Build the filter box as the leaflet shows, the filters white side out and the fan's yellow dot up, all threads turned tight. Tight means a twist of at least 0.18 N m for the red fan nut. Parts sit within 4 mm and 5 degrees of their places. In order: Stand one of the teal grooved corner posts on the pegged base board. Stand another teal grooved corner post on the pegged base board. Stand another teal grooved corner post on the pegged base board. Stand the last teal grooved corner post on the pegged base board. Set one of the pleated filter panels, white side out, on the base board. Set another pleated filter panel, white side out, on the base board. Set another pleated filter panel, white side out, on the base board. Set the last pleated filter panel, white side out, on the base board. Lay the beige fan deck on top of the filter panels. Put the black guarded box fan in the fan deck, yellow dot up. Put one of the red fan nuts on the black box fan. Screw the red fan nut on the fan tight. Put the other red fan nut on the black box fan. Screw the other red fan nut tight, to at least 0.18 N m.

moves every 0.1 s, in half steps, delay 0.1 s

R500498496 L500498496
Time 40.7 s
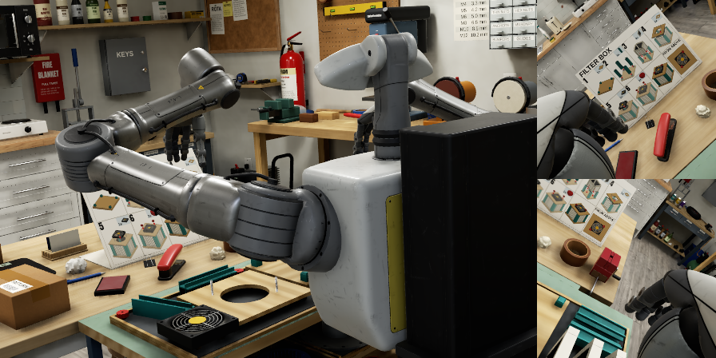C512 R564579690500600500445500584104t509490633i525612635m507613635r489613631e649576648 L452566650500600500555500416104t509510633i525388635m506387635r489387631e416547561

R500494496 L498494496
R500482498e496486502 L498482496e502486502
R498466498e496470504 L498466498e502470502
R498450496e494458503 L500452496e502460504
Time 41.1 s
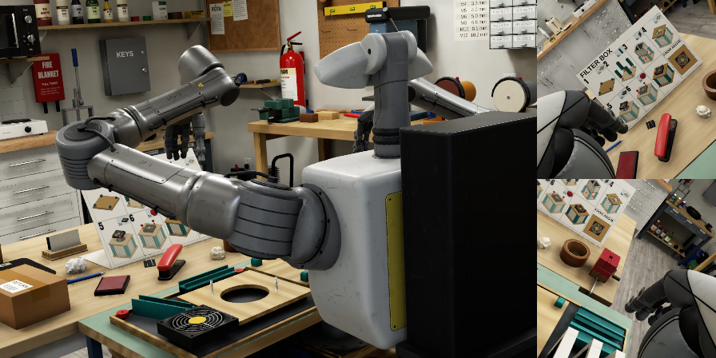C512 R563575691500600500445500584104t509490633i525612635m507613635r489613631e649573648 L452563650500600500555500416104t509510633i525388635m506387635r489387631e416543561

R500444496e494454503 L500446496e504456504
R500448496e496456504 L500450496e502458504
R500454496e496458502 L500454498e502458502
R500460498e498462502 L500460498e500462502
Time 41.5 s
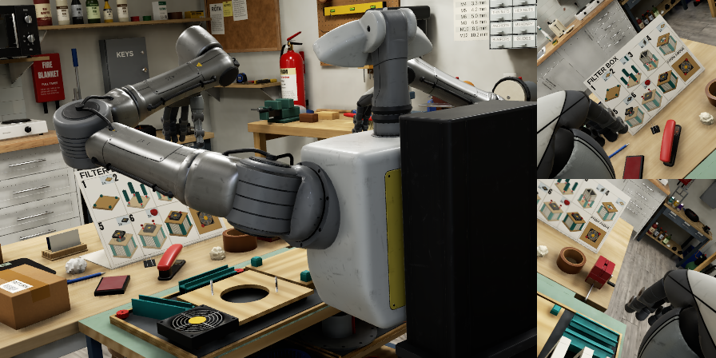C512 R564565690500600500445500584104t509490633i525612635m507613635r489613631e649563649 L452553650500600500555500416104t509510633i525388635m506387635r489387631e416534561

R500458498e496462502 L498458496e500460502
R500454496e496458502 L498456496e500458502
R498448496e496454504 L498450496e502454502
R498454496e496458504 L500454496e502458502
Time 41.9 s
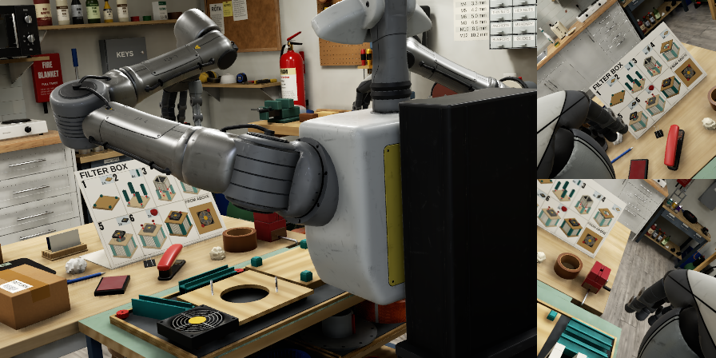C512 R564556690500600500445500584104t509490633i525612635m507613635r489613631e649554649 L452544650500600500555500416104t509510633i525388635m506387635r489387631e416525561

R500466496e498466502 L500466496e500466502
R500482498e500480500 L500484498e498480502
Le500496504
hold
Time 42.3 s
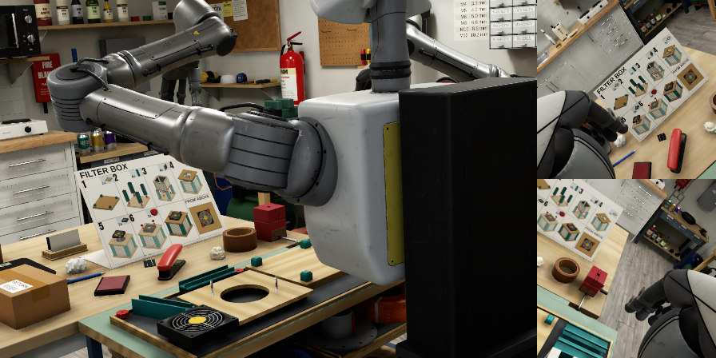C512 R564552691500600500445500584104t509490633i525612635m507613635r489613631e649549648 L452540650500600500555500416104t509510633i525388635m506387635r489387631e416520561

L498498496
R500496496
hold
Ri499500500m500496500
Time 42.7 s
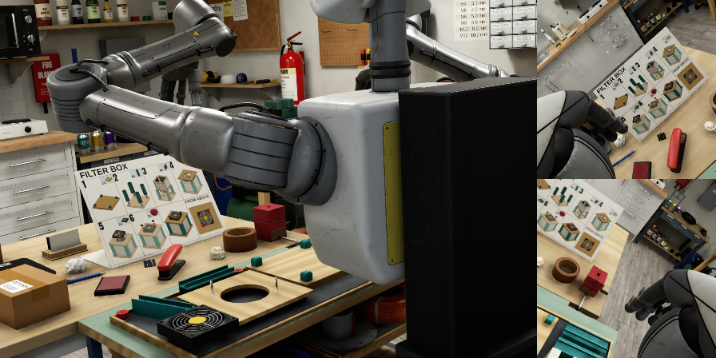C512 R564552691500600500445500584104t509490633i525612635m507613635r489613631e649549648 L452540650500600500555500416104t509510633i525388635m506387635r489387631e416520561

Ri497500500m499475496r499483501
Ri494500500m499446477r499454491
Ri493500499m500445459r500435460
Rm501468455r501453443
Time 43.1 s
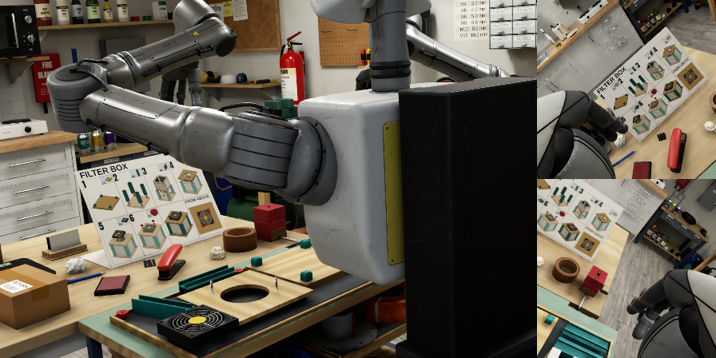C512 R564552691500600500445500584079t509490633i519612635m505558611r488562618e649549648 L452540650500600500555500416104t509510633i525388635m506387635r489387631e416520561

Rm501489473r502482455
Rm501497490
Rm500498494r500500494
Rr500500498
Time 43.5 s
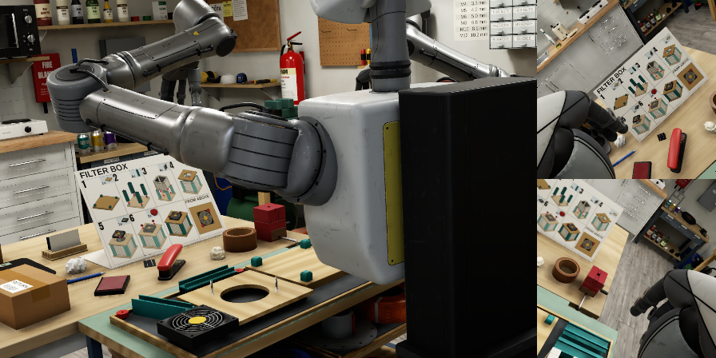C512 R564552691500600500445500584074t509490633i517612634m507547583r489543572e649549648 L452540650500600500555500416104t509510633i525388635m506387635r489387631e416520561

Rm500500497
hold
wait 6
R489502505500498496500t501505501i500491502
R476510518501498492500t501508501i499488502
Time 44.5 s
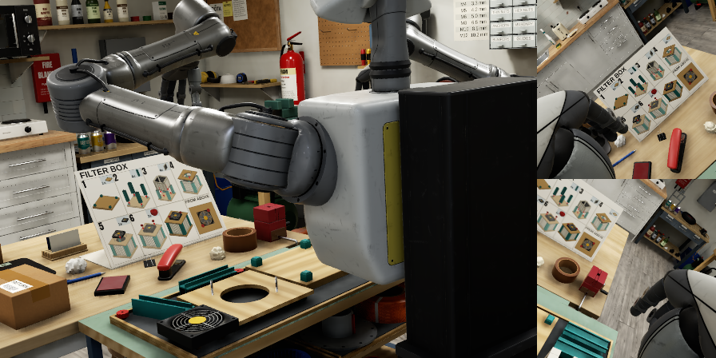C512 R564552691500600500445500584073t509490633i517612634m507547580r489543572e649549649 L452540650500600500555500416104t509510633i525388635m506387635r489387631e416520561

R457526536501496488500t502510501i500487501 L498498498
R443540547504494482500t502510500i500489500
R439556553504492478500t502509500i500490500
R439566551504492478500t502509500i500490500
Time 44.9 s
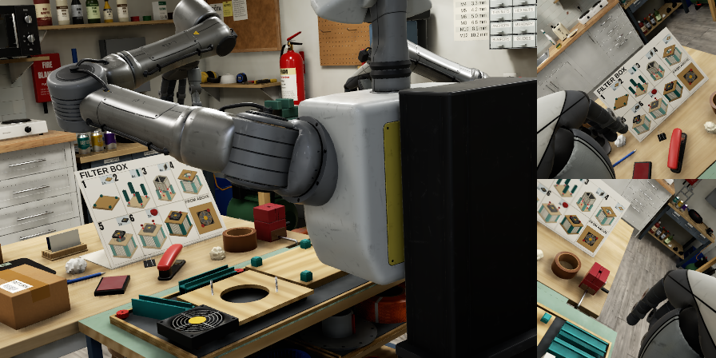C512 R555558699511599501443506582052t511503634i516595636m507547580r489544572e636552657 L452539651500600500555500416104t509510633i525388635m506387635r489387631e416520561

R443574549504492478500t502509500i500490500
R446578545506492478500t502510500i500490500
R448584543506492478500t502509500i500490500
R450588540506490478500t502509500i500489500
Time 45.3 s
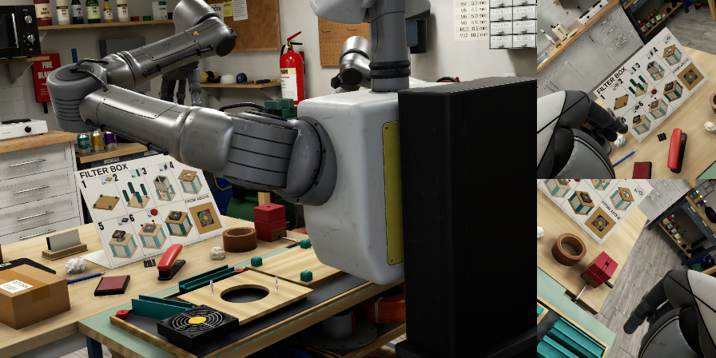C512 R544574710526596503440514578033t513515634i516582636m507547580r489544572e621558662 L452539650500600500555500416104t509510633i525388635m506387635r489387631e416520561

R454590538508490479500t501508500i500489500
R457592534508492479500t501508500i500494500
R461594531508492477500t501509500i500494500
R463598527508492479500t502510500
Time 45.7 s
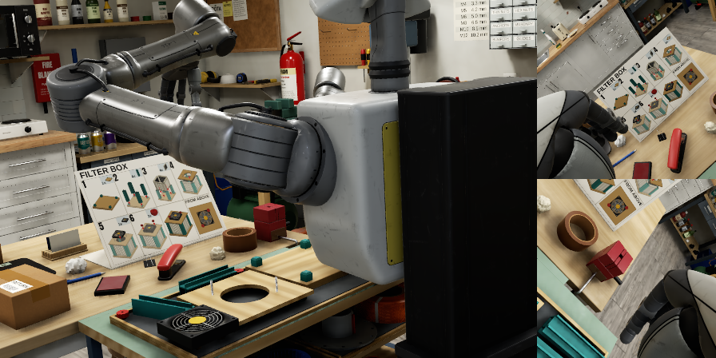C512 R535593719541591508438521575018t514525634i517571636m507547580r489544572e608565664 L452539650500600500555500416104t509510633i525388635m506387635r489387631e416520561

R468602525508490479500t500503499i500493498
R472602522508490479500t501512497i502485496m500500497r500500497
R476600518508492479500t500501500i500501500m499500500r500500499
R481594512508492481500t500501501i499505501m500500501r500500501
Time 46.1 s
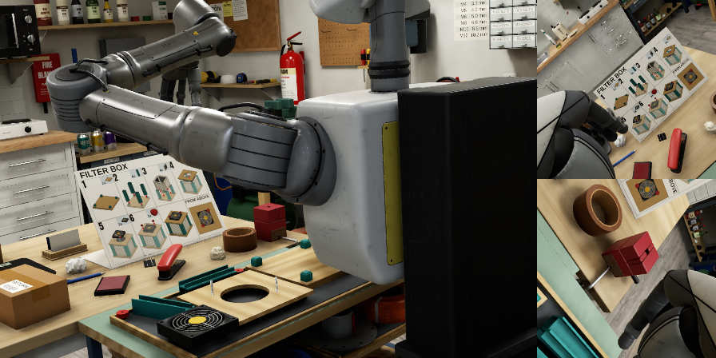C512 R529613724554583515437528573001t516536633i518559633m507547579r489544570e597573663 L452539650500600500555500416104t509510633i525388635m506387635r489387631e416520561

R487574507507494487500t500501500i500501500m500500501r500500501
R494550503505496492500t501510497i502489497m500500497r500500497
R498524500502498496500t500500501i500503501m500499500r500500501
Rm500500501r500500501
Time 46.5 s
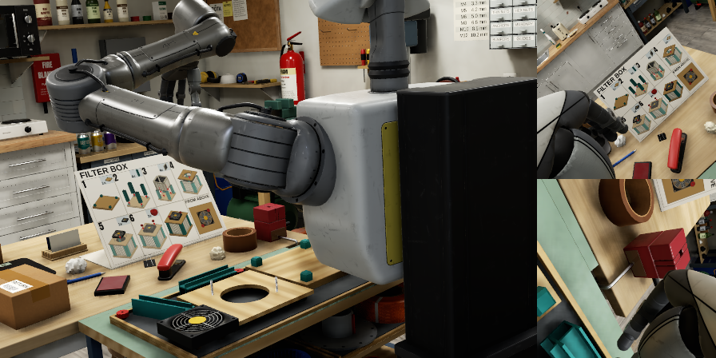C512 R527627727561577519438532572000t517540632i518557633m507547578r489544569e592578662 L452539650500600500555500416104t509510633i525388635m506387635r489387631e416520561

Ri498508502r500500502
Rt500498500
hold
hold
R502496496
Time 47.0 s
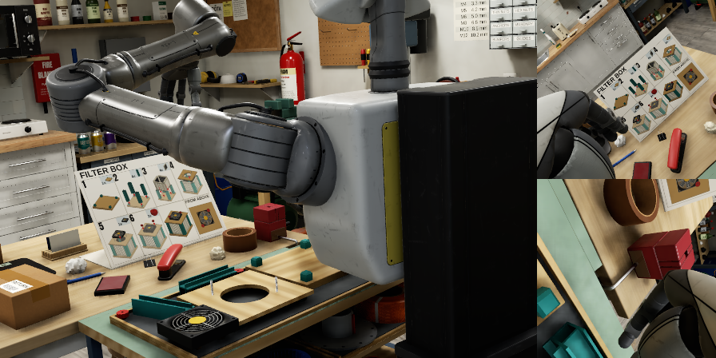C512 R527627727561577520437532571006t516535634i517566635m507547580r489543571e592578662 L452539650500600500555500416104t509510633i525388635m506387635r489387631e416520561

hold
hold
hold
R498506498
R498518498502498500500
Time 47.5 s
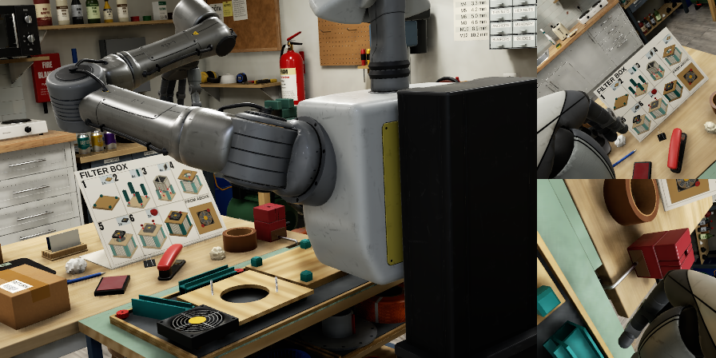C512 R527627726561577520438532571006t516535634i517566635m507547580r489543571e592578662 L452539650500600500555500416104t509510633i525388635m506387635r489387631e416520561

R500536498e494512495
R500544498
R500542498
R500534496500498502500
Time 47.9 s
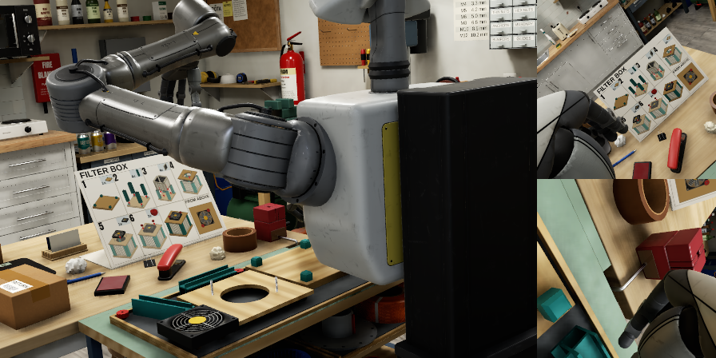C512 R527635727561576521437531571006t516535634i517566635m507547580r489543571e592581660 L452539650500600500555500416104t509510633i525388635m506387635r489387631e416520561

R500524496
R500514496
hold
R502500496
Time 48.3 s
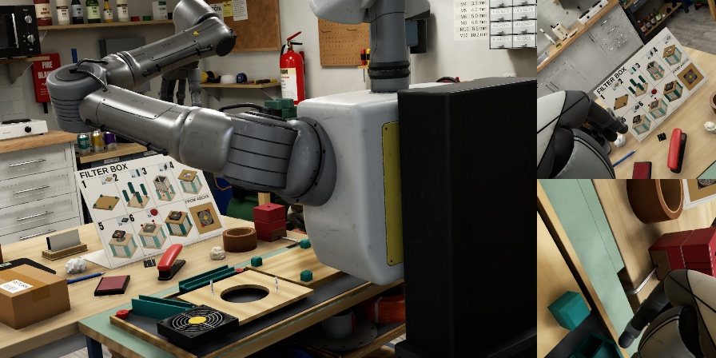C512 R527640726560577521436531571006t516535634i517566635m507547580r489543571e592583660 L452539650500600500555500416104t509510633i525388635m506387635r489387631e416520561

hold
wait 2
Rt500502500i500498500
Rt501505500i501495500
hold
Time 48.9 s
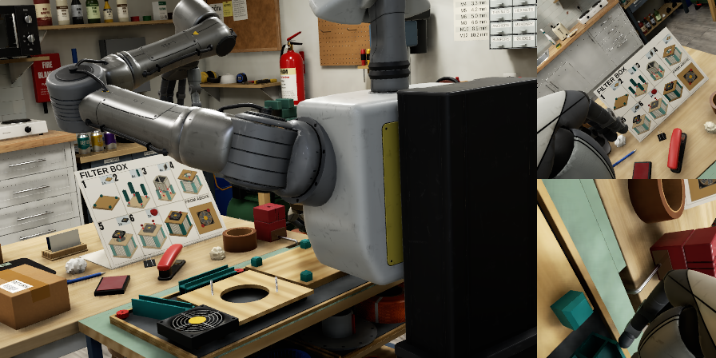C512 R527640726560577521436531571005t516535634i517566636m507547580r489543571e592583660 L452539650500600500555500416104t509510633i525388635m506387635r489387631e416520561

Rt501504500i501495500
Rt500504500i500495500
Ri500495500
Ri500495500
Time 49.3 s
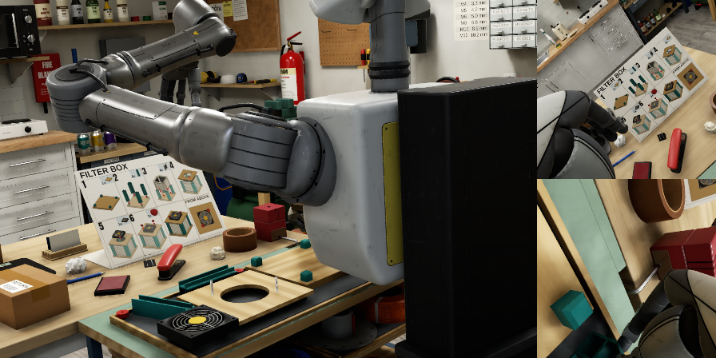C512 R527640726560577521436531571000t517540635i517559636m507547580r489543571e592583660 L452539650500600500555500416104t509510633i525388635m506387635r489387631e416520561

Rt501510497i502490496m500500499r500500499
Rt502520492i504480491m500500496r500500497
Rt503525489i504479489
Rt502519493i502490495m500500497r500500497
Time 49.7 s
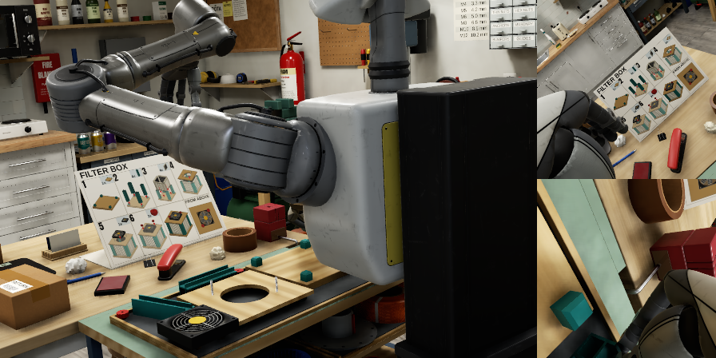C512 R527640726560577521436531571000t517539635i518554635m507547578r489544569e592583660 L452539650500600500555500416104t509510633i525388635m506387635r489387631e416520561

Rt502517494i502491495m500500497r500500497
Rt501517494i502486494m500500497r500500497
R500496498t502519492i503482492m500500497r500500497
R500490498t502522491i504479490m500500497r500501497
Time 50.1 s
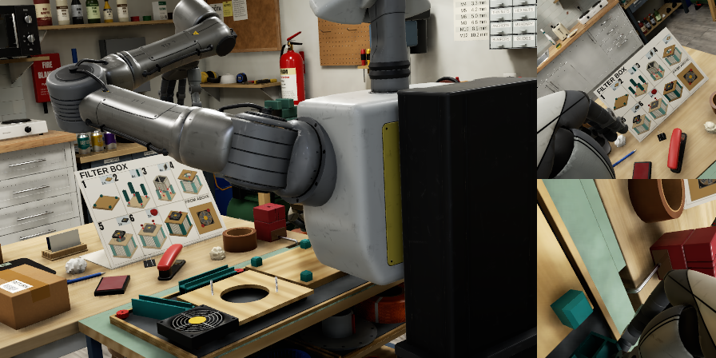C512 R527640726560577521436531571000t517541634i518557635m507547574r489544566e592583660 L452539650500600500555500416104t509510633i525388635m506387635r489387631e416520561

R500478498t502524490i504477489m500500497r500501497
R500464496t502524490i503476488m500500497r500501497
R500454496t503525489i504475488m500500497
R500448498t503526489m500501498r500501498
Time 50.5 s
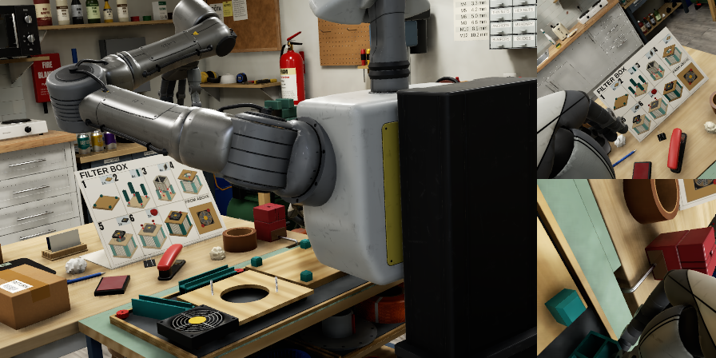C512 R527635726560577521436531570000t517542634i518556635m507547570r489545562e593581661 L452539650500600500555500416104t509510633i525388635m506387635r489387631e416520561

R500456498t503526489m500501498r500502499
R500468498t503526489
Rt503529486i505473485
R500492498t504531485i506471484
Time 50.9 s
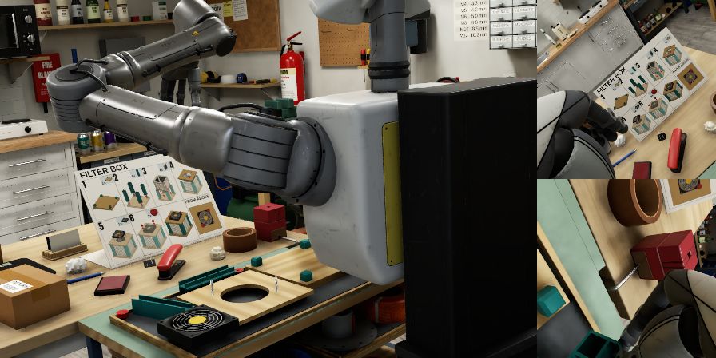C512 R527628726560577521436531570000t517542634i518556635m507548568r489547560e594578662 L452539650500600500555500416104t509510633i525388635m506387635r489387631e416520561

Rt504531485
Rt504531485
R500494498t504531485
R500486498498500502500t504531485
